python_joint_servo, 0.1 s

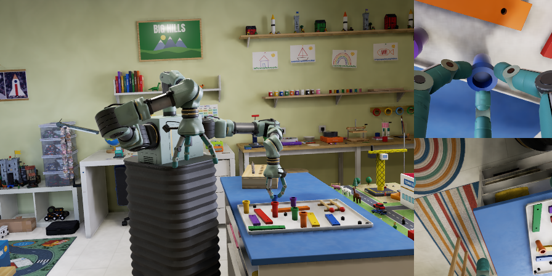R joints 111 51 -85 106 -122 136 97, 444 -275 331, 0 0 -100, 0 100 0, 142, tips 0 -82 147, 71 41 147, -71 41 147. L joints 83 64 -98 124 -129 96 -51, 388 312 68, 0 0 -100, 12 -99 0, 27, tips 0 22 146, 19 -10 146, -19 -11 146. Torso joints 362. Base. Camera 1398 -1209 557, -68 72 -11, 73 68 -5
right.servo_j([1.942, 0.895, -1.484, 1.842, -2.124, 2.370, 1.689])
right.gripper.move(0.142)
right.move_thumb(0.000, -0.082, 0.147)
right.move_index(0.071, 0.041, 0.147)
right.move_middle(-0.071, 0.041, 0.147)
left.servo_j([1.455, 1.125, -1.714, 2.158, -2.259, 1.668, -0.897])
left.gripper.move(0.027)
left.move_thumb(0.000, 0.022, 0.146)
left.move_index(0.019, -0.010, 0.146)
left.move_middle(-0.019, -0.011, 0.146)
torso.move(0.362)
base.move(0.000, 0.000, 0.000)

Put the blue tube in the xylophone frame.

right.servo_j([1.943, 0.895, -1.483, 1.845, -2.124, 2.370, 1.691])
left.servo_j([1.510, 1.264, -1.707, 2.241, -2.234, 1.716, -0.966])
left.gripper.move(0.013)
left.move_thumb(0.000, 0.015, 0.144)
left.move_index(0.010, -0.006, 0.143)
left.move_middle(-0.009, -0.005, 0.143)
